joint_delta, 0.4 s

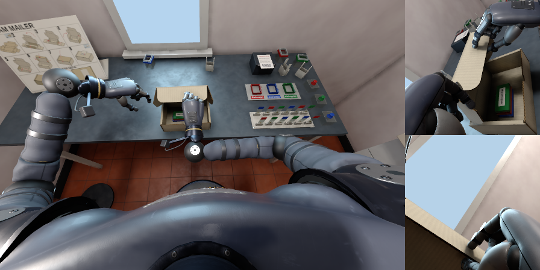R joints 33 18 -87 110 -66 -91 87, 486 5 946, 89 -4 -45, 45 -2 89, 4, tips 15 37 123, 15 67 127, 7 45 64, -10 42 57, -22 41 52. L joints 22 43 -14 114 80 -76 -32, 476 188 952, 9 -19 -98, -41 89 -21, 27, tips 15 -18 125, 15 -76 125, 6 -43 74, -10 -40 66, -21 -39 59. Torso joints 708. Base. Camera 109 -7 1397, 42 -5 -90, -12 -99 0

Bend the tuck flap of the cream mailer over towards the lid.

R498499506487547504505501t500489501i500500496m500499509r500499506l501498505 L503498498497499499500499t500500500i500500500m500500500l500500500 B500500500
